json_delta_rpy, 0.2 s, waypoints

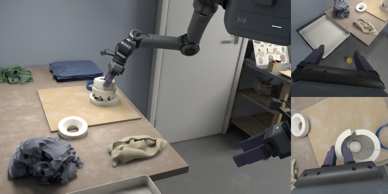R 221 -644 144, 35 -29 -89, -66 -75 -2, 25. L 592 155 298, 19 -71 -67, -98 -13 -14, 94. Base. Camera 1292 282 735, -77 -49 -42, -57 82 9

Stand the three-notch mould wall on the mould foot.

{"right": {"position": {"x": -10.6, "y": -6.4, "z": -3.0}, "rotation": {"roll": -0.2, "pitch": 0.3, "yaw": 5.5}, "grip": 0.00}, "left": {"position": {"x": 0.3, "y": -0.4, "z": 0.4}}}
